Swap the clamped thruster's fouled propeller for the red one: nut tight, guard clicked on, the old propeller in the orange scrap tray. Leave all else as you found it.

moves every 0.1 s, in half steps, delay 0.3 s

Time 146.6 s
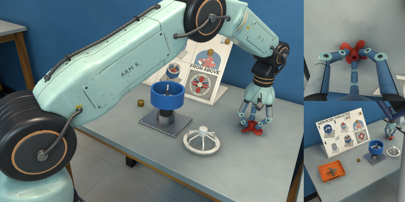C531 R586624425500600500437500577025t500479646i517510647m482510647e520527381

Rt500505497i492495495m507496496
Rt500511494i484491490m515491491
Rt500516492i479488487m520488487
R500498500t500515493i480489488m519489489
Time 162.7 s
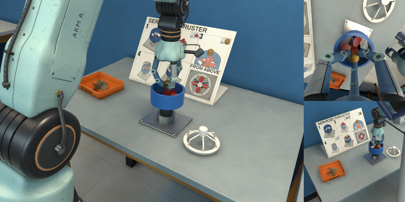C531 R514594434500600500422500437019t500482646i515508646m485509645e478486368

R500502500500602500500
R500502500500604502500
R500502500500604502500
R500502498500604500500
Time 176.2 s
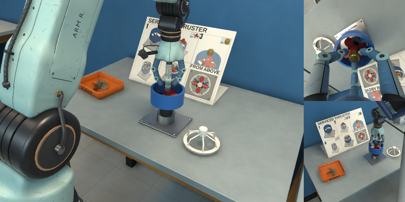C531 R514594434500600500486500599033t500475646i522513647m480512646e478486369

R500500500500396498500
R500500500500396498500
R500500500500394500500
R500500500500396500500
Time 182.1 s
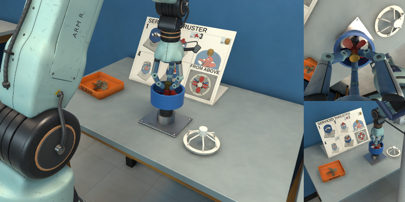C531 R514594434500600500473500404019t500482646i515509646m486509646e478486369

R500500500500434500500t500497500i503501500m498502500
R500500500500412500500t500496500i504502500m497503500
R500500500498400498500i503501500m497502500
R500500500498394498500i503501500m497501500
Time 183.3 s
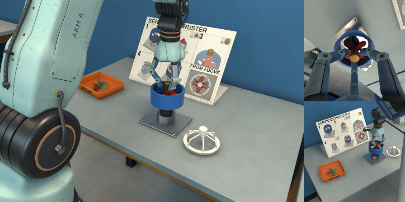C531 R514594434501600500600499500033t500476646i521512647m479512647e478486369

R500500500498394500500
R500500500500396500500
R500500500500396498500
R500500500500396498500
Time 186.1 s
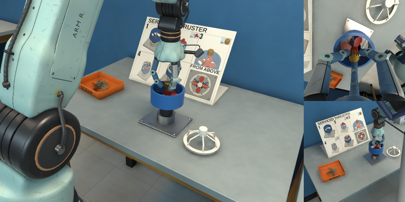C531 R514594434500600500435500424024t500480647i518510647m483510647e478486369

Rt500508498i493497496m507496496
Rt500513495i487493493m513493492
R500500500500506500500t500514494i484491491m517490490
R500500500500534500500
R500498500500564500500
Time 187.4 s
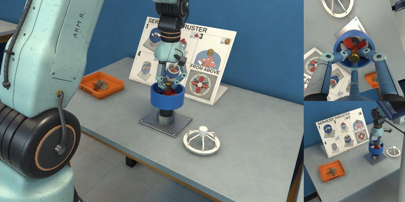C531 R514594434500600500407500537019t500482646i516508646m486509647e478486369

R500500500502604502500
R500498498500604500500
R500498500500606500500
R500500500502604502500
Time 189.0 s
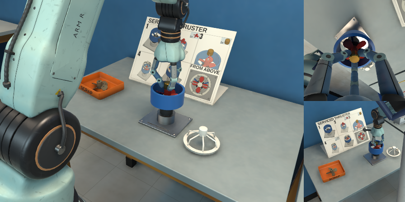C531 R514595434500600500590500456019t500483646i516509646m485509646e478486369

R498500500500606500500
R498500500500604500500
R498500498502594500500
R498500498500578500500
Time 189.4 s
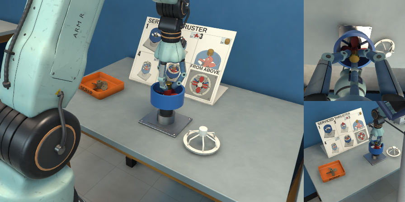C531 R514595434500600500520500402019t500482646i516509646m485509646e478486369

R498500500500546500500
hold
R500500500500502500500
hold
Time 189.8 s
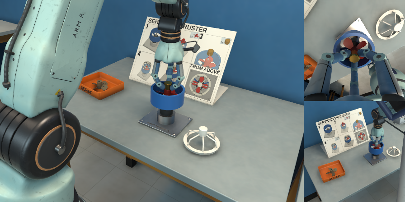C531 R514595434500600500474500404019t500482646i516508646m485508646e478486369

Rt500509496i487495494m512491493
Rt500503499i496498498m504497498
R500498500500494500500t500499500i501500500m499500500
R500500500500466500500t500497500i503502500m497501500
R500500500500434500500t500495500i504502500m496502500
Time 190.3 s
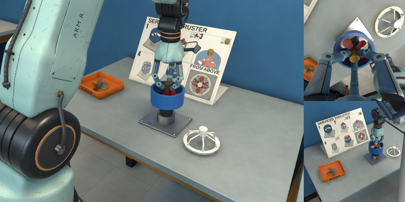C531 R514595434500600500474500404020t500481646i516509646m485509646e478486369

R500500500498410500500
R500500500498398500500t500498500i503502500m497502500
R500500500500394500500m498502500
R500500500500390500500
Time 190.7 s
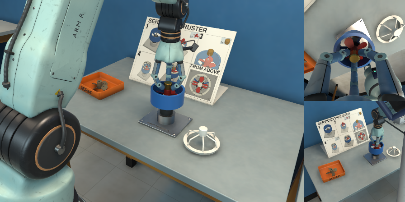C531 R514595434500600500518500402029t500476647i519511646m481510647e478486369

R500500500500392498500
R500500500500390498500
R500500500498392500500t500499500
R500500500498392500500
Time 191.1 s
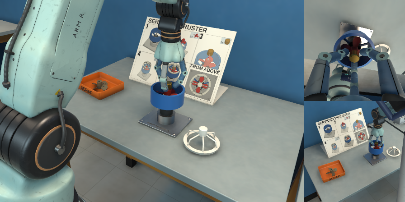C531 R514595434500600500584500446032t500476646i521512646m479512647e478486369

R500500500500394500500
R500500500500392500500
R500500500498392500500
R500500500498392498500
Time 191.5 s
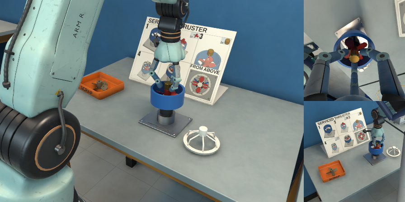C531 R514595434500600500597500526033t500475647i521512646m479512647e478486369

R500500500500392498500
R500500500500392500500
R500500500498392500500
R500500500498394500500
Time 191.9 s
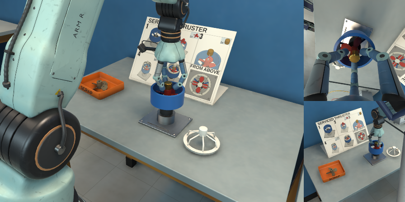C531 R514595434500600500556500583033t500475647i521512646m479512647e478486369

R500500500500404500500
R500500500500420498500
R500500500500452498500
hold
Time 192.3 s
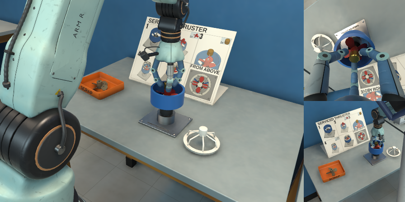C531 R514595434500600500470500595033t500475647i521512646m479512647e478486369

hold
hold
Rt500505500i496498500m504497500
hold
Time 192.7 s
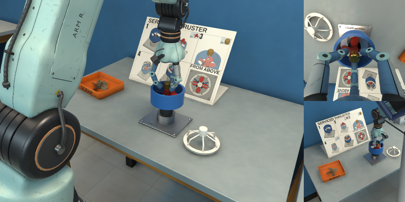C531 R514595434500600500451500587033t500475647i521512646m479512647e478486369

Rt500505500i496498500m505497500
Rt500505500i496498500m505497500
Rt500505500i496498500m505497500
Rt500501500i499499500m502499499
Rt500508496i490494495m511494494
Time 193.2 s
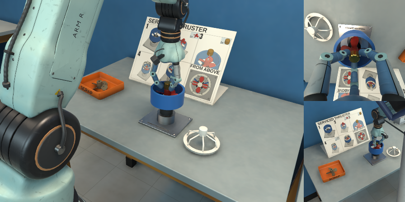C531 R514595434500600500451500587024t500480647i517510647m483510647e478486369

Rt500515492i481489488m520488487
Rt500520488i475486483m526485482
Ri476487484
R500498500500516500500t500519490
R500498500500546500500
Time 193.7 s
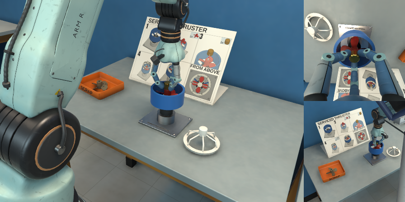C531 R514595434500600500451500587019t500483646i515508646m485509646e478486369

R500498500500570502500
R500498500500586502500
R500498500500594500500
R500498500502596500500
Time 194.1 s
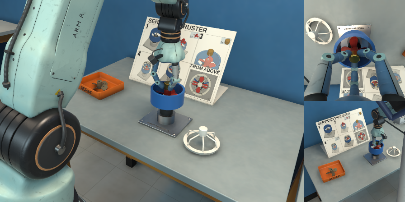C531 R514595434500600500472500596018t500483646i515508646m485509646e478486369

R500498500502594500500i476489485m524484483
R500498500500596502500
R500498500500590502500
R500498500502580500500
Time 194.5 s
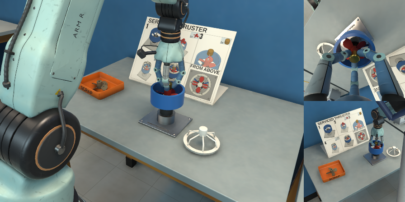C531 R514595434500600500541500591018t500483646i516508646m485509646e478486369

R500498500502568500500
R500498500500558500500
R500498498500552500500
R500498498500550500500i475490485
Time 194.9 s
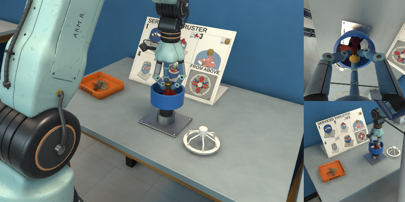C531 R514595434500600500588500547018t500483646i515508646m485509646e478486369

R500498500500548500500
R500498500502548500500t500518490i473492484m522482484
R500498500502550500500
R500498500500552500500i472494484m520480484
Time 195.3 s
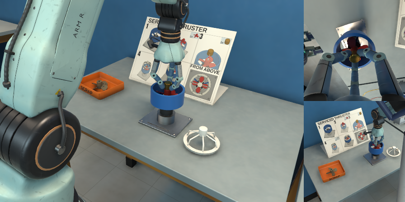C531 R514595434500600499600500505018t500483646i517506646m487511646e478486369

R500498500500550500500i471496484m519479484
R500498500502550500500
R500498500502544500500i470497484m518476484
R500498500500530500500
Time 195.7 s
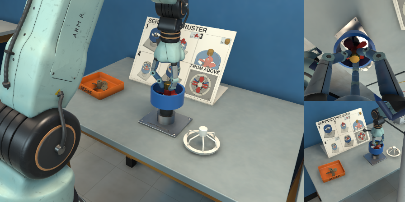C531 R514595434500600500596500472019t500484646i518505646m488512646e478486369

R500498500500520500500i469498483m517474483
R500498500500518500500
R500498500500518500500t501519490i471496484m515473484
R500500500500498500500
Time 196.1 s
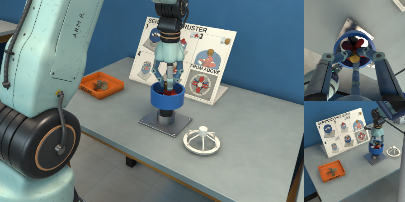C531 R514595434500600500584500446018t500483646i516507646m489513646e478486369

Rt501519490m514472484
hold
Rt501519490i472495484m513471483
hold
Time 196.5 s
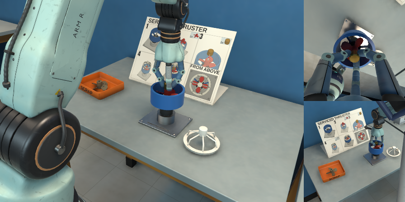C531 R514595434500600500583500445018t500483646i515508646m490513646e478486369

Rt501515493i481492490m513478488
Rt500505498i492499497m505493497
Rt500499500i501501500m499501500
Rt500497500i502502500m497502500
Rt500495500i503503500m495502500
Rt500489500i509506500m487503500
Rt500492500i508505500m487501500
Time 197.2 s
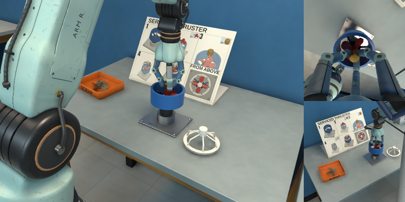C531 R514595434500600500583500445023t500480646i518509646m488515646e478486369

Ri505503500m491500500
hold
hold
R500498500
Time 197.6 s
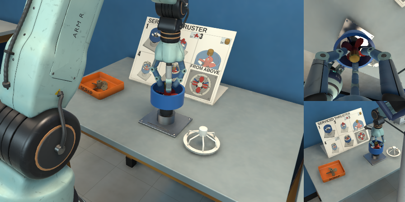C531 R514595434500600500583500444043t500471646i525514646m475516646e478486369

R500484500
R500470500
R502462496500504500500
R510462488500508500500
R525470471500512500500
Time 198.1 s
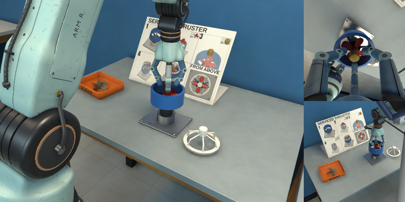C531 R514591434500600500583500444043t500471646i525514646m475515646e477485368

R539484455500516500500
R550498443500520500500
R558506432498526500500
R560516430498530500500
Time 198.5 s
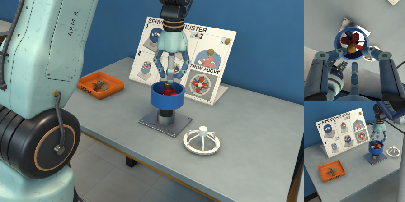C531 R518585429500600500579500438043t500471646i525514646m475515646e476483362

R560528432500530500500
R554542438500530500500
R546556447498528500500
R533566461498524498500
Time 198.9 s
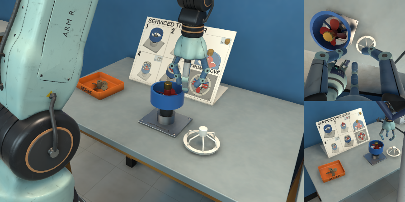C531 R532589413500600501563501422043t500471646i525514646m475515646e479483359

R519568477500520498500
R510556488500512498500
R504538496500506498500
R500518500500504500500
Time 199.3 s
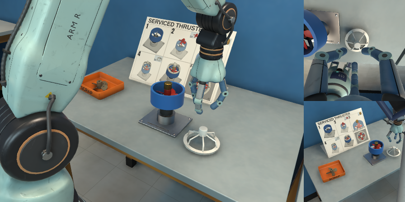C531 R539602404500600500546500411043t500471646i525514646m475515646e486486361

hold
R500500500
hold
R500502500
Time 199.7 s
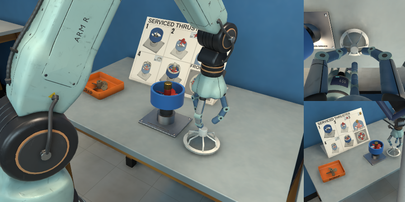C531 R540607403500600500543500410043t500471646i525514646m475515646e488488363

R498514500500502500500
R498530500500504500500
R500540500500506498500
R500542500500506498500
R500534500500504500500
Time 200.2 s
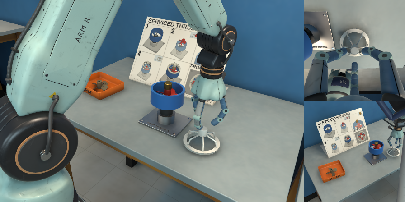C531 R540612403500600500541500409043t500471646i525514646m475515646e489489364

R500524500
R500512500
hold
hold
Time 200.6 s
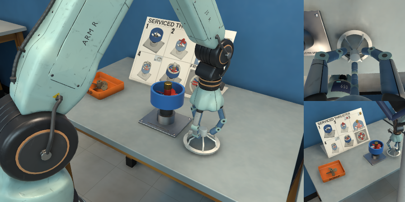C531 R540619403500600500539500408043t500471646i525514646m475515646e493492367

Rt500504500i496498500m503498500
hold
Rt500504500m503498500
Rt500504500i496498500m503498500
Rt500504500i496498500m503498500
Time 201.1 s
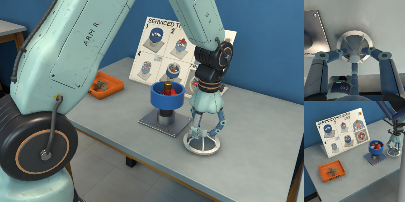C531 R540619403500600500539500408039t500473646i524514646m476515646e493492367

Rt500504500i496498500m503498500
Rt500504500i496498500m503498500
Rt500504500i496498500m503498500
Rt500504500i499499500
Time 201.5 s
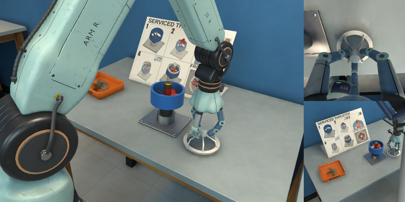C531 R540619403500600500539500408029t500478646i519511646m480512646e493492367

Rt500499500i501500500m503498501
Rm503498501
Rm504497500
Rt500506498i493495497m506496497
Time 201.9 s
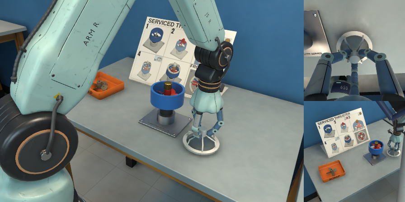C531 R540619403500600500539500408024t500481647i517511647m483511646e493492367

Rt500514494i483490491m515491491
R500498500t500517492i479488488m518490488
R500482500t500518491i477487486m520488486
R500464500m520489487
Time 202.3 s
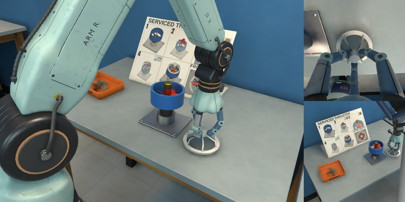C531 R540619403500600500539500408022t500481646i517510647m485509646e493492367

R498440502
R496420504m519489488
R494406508
R490402512t500520490i475486484m522487485
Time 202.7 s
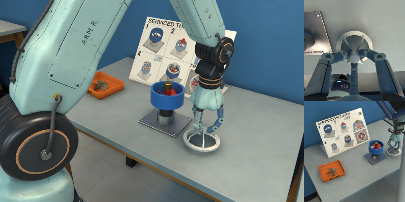C531 R540613403500600500539500408019t500482646i517509646m486508645e489489364

R483404521t500522488i472484481m525486482
R473410531t500524486i470483478m527485480
R463422543
R454440555
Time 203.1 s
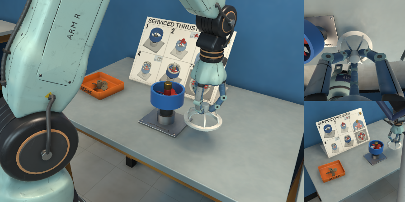C531 R537590406501600500539500408019t500482646i516510646m486508645e480483358

R444462566t500523487
R438482572
R438496574t500521489i472484481m524486483
R444504568502500502500t500522487i471483479m526485481
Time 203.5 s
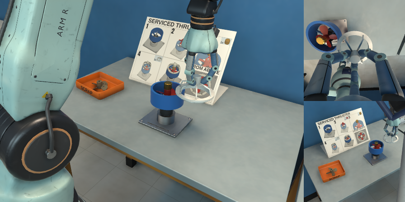C531 R529577416501600500539499408019t500483645i516510646m486508645e474481357

R459516549t500523487i470482478m527485480
R473526531
R488530514t500521489i472484481m524486483
R498528504t500516492i478487486m519489488
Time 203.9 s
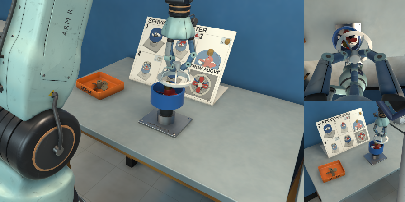C531 R515577432501600499539499408019t500483646i516510646m486508645e474482362

R500518500
hold
hold
hold
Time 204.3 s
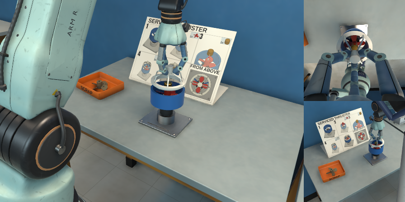C531 R514583434500600500539500408019t500482646i516510646m486508645e475483365

R502500500
R502504500
R502508500
R500510500
R500510500
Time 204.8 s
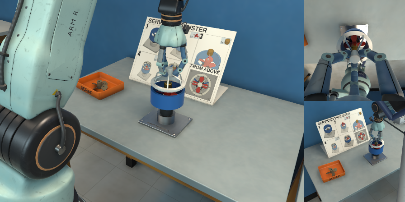C531 R514583434500600500539500408019t500482646i516510646m486508645e475483365

R500510500
R500510498
R500510498i477487486m519490489
R500510500
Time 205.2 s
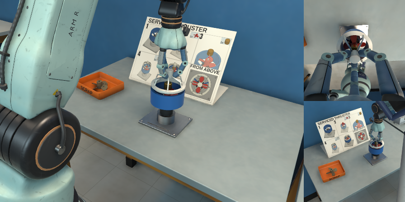C531 R514585434500600500539500408019t500482646i516510646m486508645e476484366

R500510500
R502512500t500519490i475485483m523489485
R502516500t500521488i472484481m525487483
R502520500t500524486i470482478m528486480
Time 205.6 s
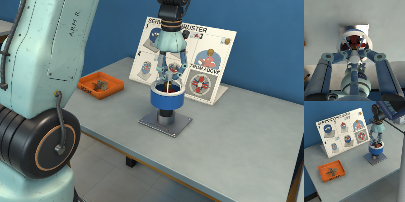C531 R514587434500600500539500408019t500482646i516510646m486508646e476484366

R502524500i471482479m528484480
R502528500t500523487
R502530500
R502502502500500500500
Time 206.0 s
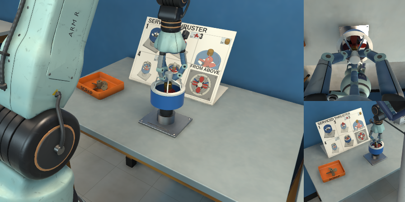C531 R514587434500600501539500408019t500483645i515510645m486508645e476484366

hold
hold
hold
hold
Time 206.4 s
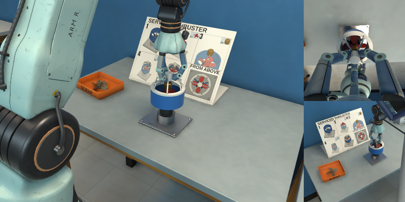C531 R514587434501600501539501408019t500483645i515510645m486508645e476484366

hold
R502496500498500500500
R504490500
hold
hold
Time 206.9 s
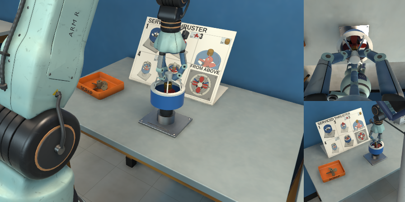C531 R514587434500600500539500408019t500483645i516510646m486508645e476484366

R502494500t500518491i477486486m522488486
R502498500t500506497i492495496m508496496
Rt500499500i501500500m499501500
Rt500497500i502502500m497502500
Rt500496500i503502500m497502500
hold
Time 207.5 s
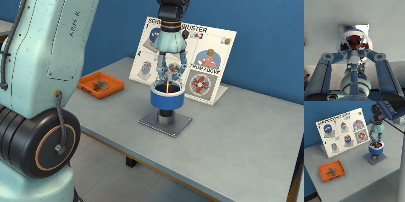C531 R514587434500600500539500408022t500481646i516510646m484508646e476484366

Rt500499500
R500492500t500491500i509505500m490506500
R500476500t500478500i519510500m480512500
R500456500t500472501i525513501m475515501
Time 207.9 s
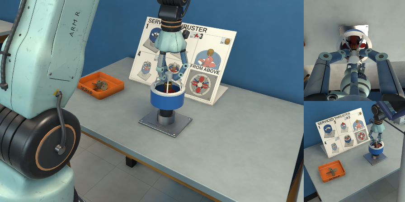C531 R514587434501600500539500408028t500477646i519512646m481510646e476484366

R498434496i519510500
R492422488500500502500t500490500
R483420476
R473430461
